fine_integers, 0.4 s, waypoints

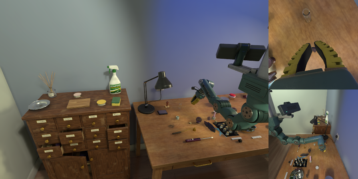R 577 -34 79, 22 35 -91, 94 -33 9, 9. Base. Camera -479 717 778, 89 -15 -43, -17 -99 0
57656,-3363,7880,-23669,-17098,-5846,929,0,0,0

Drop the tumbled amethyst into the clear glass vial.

60168,2750,9619,-23812,-12969,-9370,823,0,0,0
